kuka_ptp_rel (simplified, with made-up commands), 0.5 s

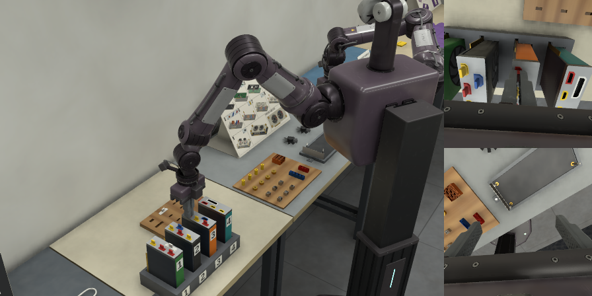R joints 111 36 -115 103 -74 14 156, 476 -159 238, 0 0 -100, 0 -100 0, 110. L joints 8 136 -77 117 -18 20 -58, 148 581 181, 0 0 -100, 47 -88 0, 3. Torso joints 846. Base. Camera -1051 1032 1221, 77 -36 -53, -42 -91 0

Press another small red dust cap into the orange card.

R: PTP_REL {A1 0.01, A2 0.23, A3 -0.04, A4 0.22, A5 0.06, A6 -0.11, A7 -0.01}
L: PTP_REL {A1 0.19, A2 1.23, A3 0.08, A4 0.62, A5 -0.17, A6 0.58, A7 0.03}
L: GRIP(17.9)
